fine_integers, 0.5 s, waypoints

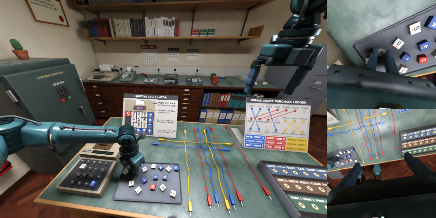R 463 -295 1197, 0 0 -100, 0 -100 0, 110. L 401 159 827, 0 0 -100, -58 -81 0, 19. Base. Camera 119 6 1318, 86 6 -51, 7 -100 0
46252,-29516,119728,-31406,16,-9,11000,40130,15869,82695,29876,-9620,35,1904,0,0,0

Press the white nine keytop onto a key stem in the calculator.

46250,-29513,119704,-31406,16,-8,11000,40221,18702,87636,30523,-7317,53,1294,-2,1,0
